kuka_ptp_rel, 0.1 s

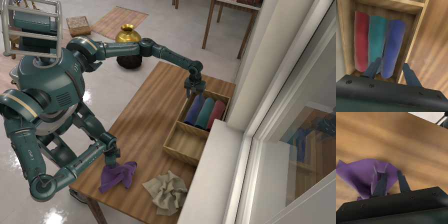R joints 65 37 -89 115 66 -86 47, 364 -114 16, 0 0 -100, -51 86 0, 29. L joints 87 43 -88 54 86 -82 100, 612 395 137, 12 1 -99, -99 1 -12, 61. Torso joints 369. Base. Camera 780 -563 1102, -21 62 -76, 92 39 6

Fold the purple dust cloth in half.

R: PTP_REL {A1 -0.19, A2 -0.06, A3 -0.11, A4 -0.31, A5 -0.19, A6 0.23, A7 -0.17}
L: PTP_REL {A1 -0.02, A2 -0.12, A3 -0.01, A4 -0.20, A5 0.01, A6 0.00, A7 -0.08}
